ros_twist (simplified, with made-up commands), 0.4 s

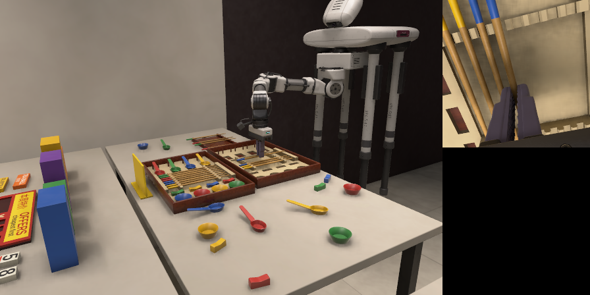R 837 83 50, -1 0 -100, -19 -98 0, 6. Base. Camera 1749 1029 492, -57 -77 -30, -79 61 -4

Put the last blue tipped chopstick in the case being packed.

twist: {linear: {x: 0.000, y: -0.001, z: -0.033}, angular: {x: 0.00, y: 0.00, z: 0.00}}
gripper: {position: 0.016}
cmd_vel: {linear: {x: 0.000, y: 0.000}, angular: {z: 0.000}}
